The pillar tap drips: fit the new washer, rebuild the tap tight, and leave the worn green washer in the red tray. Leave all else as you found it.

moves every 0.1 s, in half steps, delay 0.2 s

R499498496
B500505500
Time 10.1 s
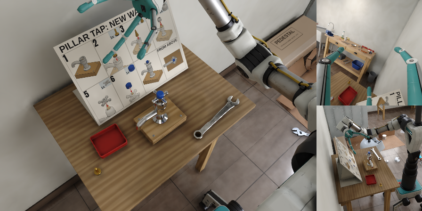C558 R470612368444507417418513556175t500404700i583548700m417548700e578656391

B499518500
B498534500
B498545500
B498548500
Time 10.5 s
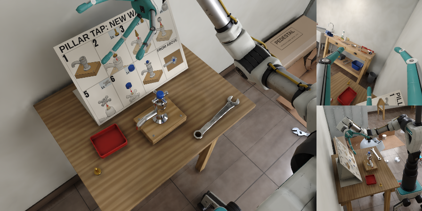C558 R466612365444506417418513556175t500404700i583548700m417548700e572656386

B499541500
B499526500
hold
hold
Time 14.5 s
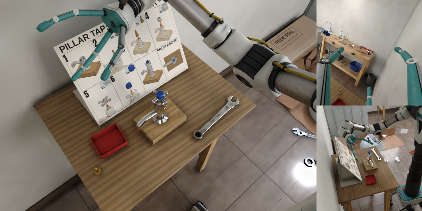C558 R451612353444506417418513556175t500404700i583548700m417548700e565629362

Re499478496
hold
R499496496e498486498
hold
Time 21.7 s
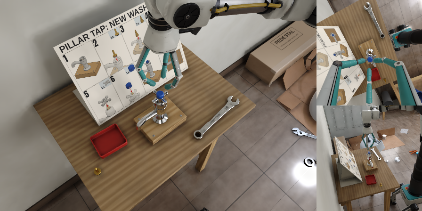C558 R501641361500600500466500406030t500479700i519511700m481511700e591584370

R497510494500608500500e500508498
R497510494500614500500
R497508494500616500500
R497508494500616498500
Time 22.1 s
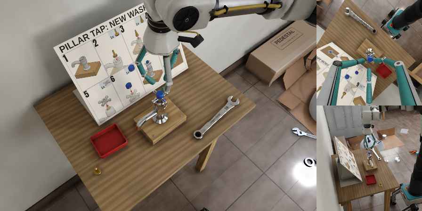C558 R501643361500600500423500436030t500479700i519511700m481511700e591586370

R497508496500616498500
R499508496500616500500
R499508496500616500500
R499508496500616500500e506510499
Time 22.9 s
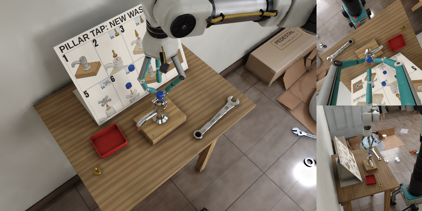C558 R500646360500600500417500555030t500479700i519511700m481511700e590590369

R499510496502614500500e507490503
R499514496500604500500
R499516496500588500500
R500524498500560500500
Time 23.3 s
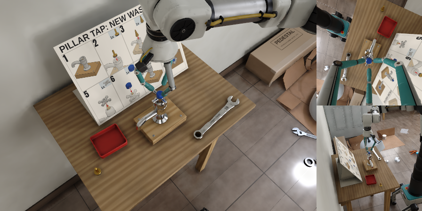C558 R500648360500600500465500594030t500479700i519511700m481511700e590589369

R500530498
R499530496
R499522496
R499512496
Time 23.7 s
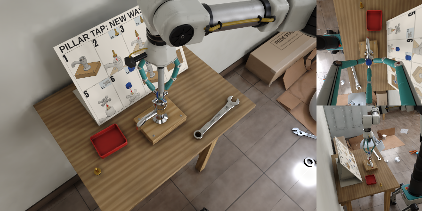C558 R500653360500600500497500600030t500479700i519511700m481511700e591592368

hold
hold
hold
hold
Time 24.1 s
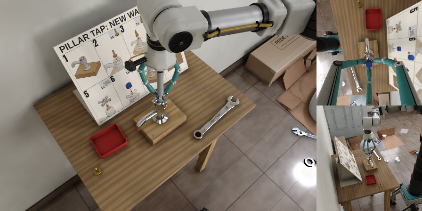C558 R500655360500600500498500600030t500479700i519511700m481511700e591593368

hold
hold
R502498498
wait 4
R500498498500498500500t500506500i495497500m505497500
R500498498500496500500
R500496498500488500500t500506500i495497500m505497500
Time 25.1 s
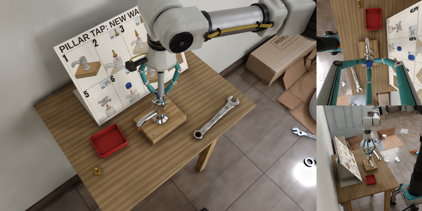C558 R501655360500600500498500600030t500479700i519511700m481511700e591593368

R500496498500474500500t500501500i495497500m505497500
R500496498500440500500i495497500m505497500
R500498498500404500500t500506498i495497498m505498498
R499498496500376500500t500513496i489493495m512494495e505480505
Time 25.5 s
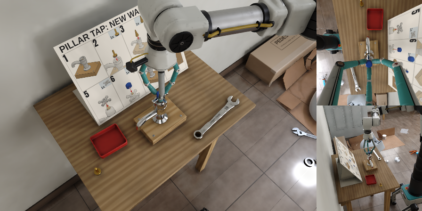C558 R500655360500600500489500599019t500483700i513508700m486507700e591593368

R499498496502364500500t500518493i482489491m519490491
R500496498502360500500t500517494i480488491
R500496498500360500500m518489492
R500496498500358500500
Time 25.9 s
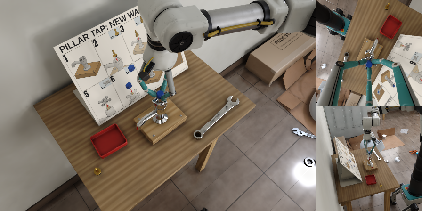C558 R501655360500600500431500572016t500485699i513507700m488507699e591590369

R500496498500358500500
R500496498500358500500e503482504
R500496498500358500500
R500496498500358500500
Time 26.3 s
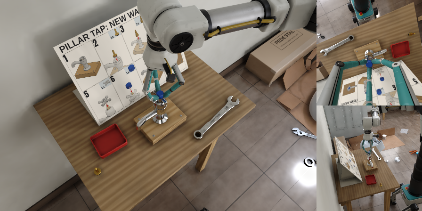C558 R501655360500600500400500503016t500485699i513507700m488507699e591588369

R500494498500358500500
R500496498500358500500
R500496498500358500500e503482504
R500496498500358500500
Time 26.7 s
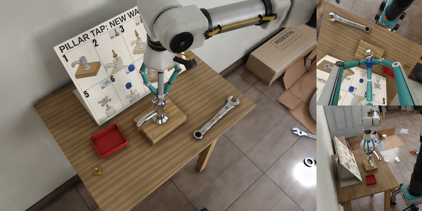C558 R501655360500600500427500432016t500486699i512508700m488507699e591586370

R500494498500358500500t500515495i481486491
R500496498500358500500
R500496498500358502500
R500496498500358502500e502486502
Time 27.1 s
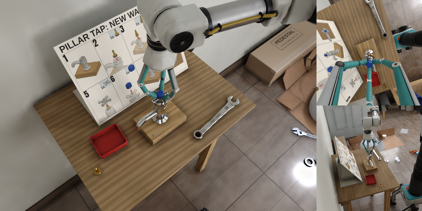C558 R501655360500600500496500400016t500486699i512508700m488507699e591583370

R500494498500358502500
R500494498502358500500
R500496498502358500500
R500496498500358500500
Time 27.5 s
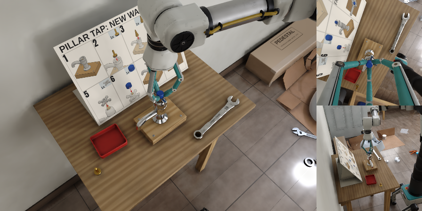C558 R501655360500600500567500426016t500486699i512508700m487507699e592581371

R500496498500366500500e500484502
R500496498500402500500
R500496498500444500500
R500496498500476500500t500514495m520489491
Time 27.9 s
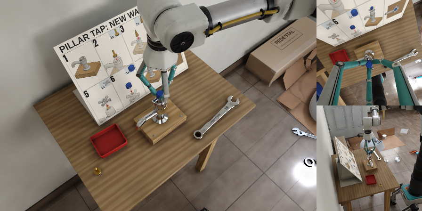C558 R501655360500600500600500492016t500486699i512507699m487507699e591579371

hold
hold
hold
hold
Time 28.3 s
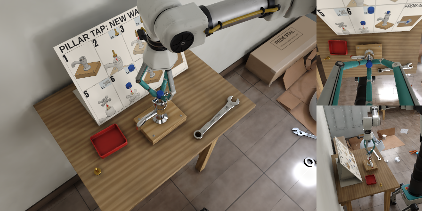C558 R501655360500600500600500509016t500485699i512507699m487507699e591579371

R500496498500504502500t500507498i491493496m510495496
R502496498500514500500t500499500i500500501m500500501
R502496498500550500500i501500500m499500500
R502496498500592500500t500499500i501501500m499500500
R500498498500624500500t500499499i502501499m499500499
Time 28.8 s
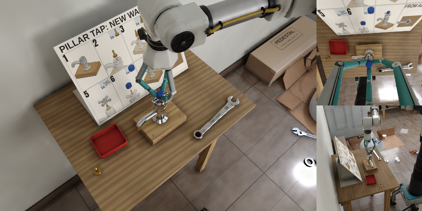C558 R501655360500600500600500505019t500484699i513508700m486508700e592579371

R501498496500640500500t500498500i502502500m498501500
R499498496500644500500t500497500i503502500m498501499
R499498496500646500500t500499500e504508499
R499498496500646498500t500499500i502501500
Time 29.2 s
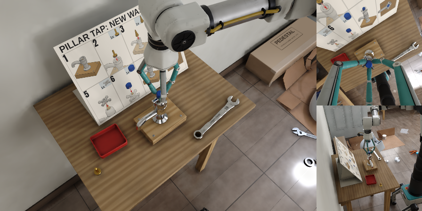C558 R501655360500600500583500444024t500482699i515509700m484509700e592581371

R499498496500648498500
R499498496500648498500
R500498498502648500500
R500498498502646500500
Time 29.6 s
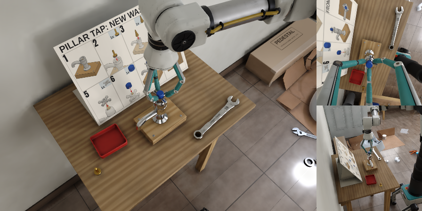C558 R501655360500600499517499401027t500480699i517510700m483510699e592583370

R499498496500646500500e500510498
R499498496500648500500
R499496496500648500500
R499498496500648500500
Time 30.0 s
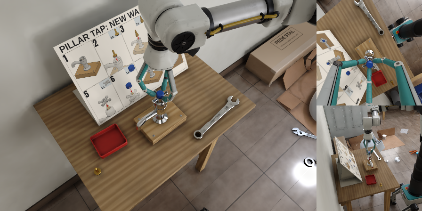C558 R501655360500600500440500420027t500480699i517510700m483510699e592585370

R499498496500648500500
R500498498500648500500e502512498
R500498498500646500500
R499498496500646500500
